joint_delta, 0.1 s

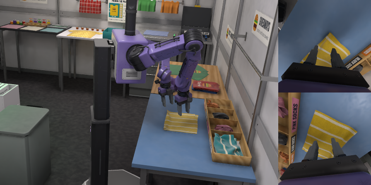R joints 125 26 24 130 -103 -34 5, 378 -155 906, 16 10 -98, -94 -28 -19, 44. L joints 71 23 75 121 -96 -103 62, 326 14 889, 22 3 -98, 94 25 22, 44. Torso joints 841. Base. Camera -240 -1804 1709, 19 91 -37, 98 -17 6

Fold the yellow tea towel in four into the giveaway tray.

R506489496441701548211500 L496482522465562491544508
